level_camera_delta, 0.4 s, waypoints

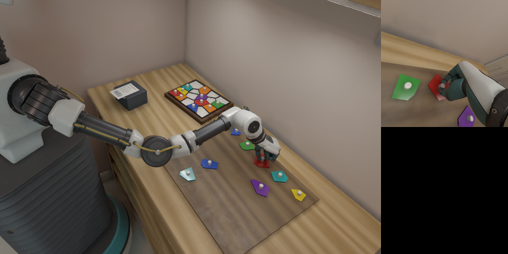R 314 742 641, 0 100 0, 100 0 7, 2, tips 15 33 125, 16 58 126, 6 44 72, -10 40 64, -21 39 58. Base. Camera 772, 3 68 73, 100 -4 0

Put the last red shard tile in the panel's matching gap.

R500494500500500500498t500505499i500495498m500500497r500501496l501501498 B500500500
